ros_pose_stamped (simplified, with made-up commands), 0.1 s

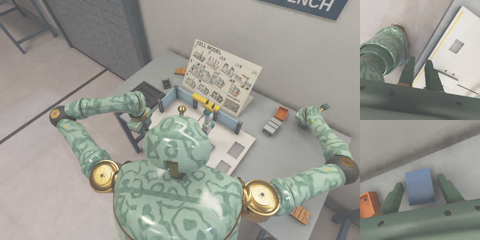R 626 -582 7, 45 -37 -81, -64 -77 -1, 66. L 363 215 156, 0 0 -100, 96 -26 0, 20. Base. Camera -63 -77 909, 55 16 -82, 18 -98 -7
right_pose: {position: {x: 0.6263, y: -0.5823, z: 0.0071}, orientation: {x: 0.896, y: -0.323, z: 0.289, w: 0.100}}
right_gripper: {position: 0.0664}
left_pose: {position: {x: 0.3630, y: 0.2149, z: 0.1564}, orientation: {x: -0.795, y: -0.607, z: 0.001, w: 0.002}}
left_gripper: {position: 0.0202}
base: {forward: 0.0000, left: 0.0000, turn_left: 0.000}

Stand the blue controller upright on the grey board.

right_pose: {position: {x: 0.6275, y: -0.5828, z: 0.0012}, orientation: {x: 0.894, y: -0.324, z: 0.293, w: 0.096}}
right_gripper: {position: 0.0374}
left_pose: {position: {x: 0.3630, y: 0.2152, z: 0.1563}, orientation: {x: -0.795, y: -0.607, z: 0.001, w: 0.002}}
base: {forward: 0.0001, left: 0.0000, turn_left: 0.000}
